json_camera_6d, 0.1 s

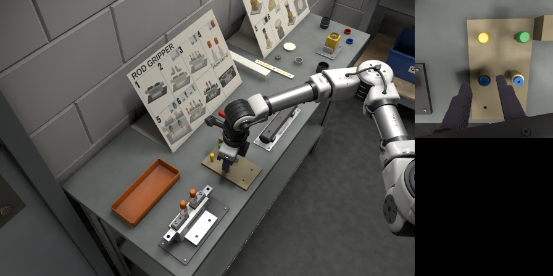R 64 73 1105, -8 59 80, 41 -72 57, 34. Base. Camera 1854, 0 -62 -78
{"arm": {"position": [0.064, 0.073, 1.105], "rotation": [-0.909, -0.375, 0.182, 0.408, -0.717, 0.565], "gripper": 0.034}, "base": [0.000, 0.000, 0.000]}

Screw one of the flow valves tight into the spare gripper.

{"arm": {"position": [0.064, 0.077, 1.109], "rotation": [-0.909, -0.375, 0.181, 0.408, -0.717, 0.565], "gripper": 0.024}, "base": [0.000, 0.000, 0.000]}
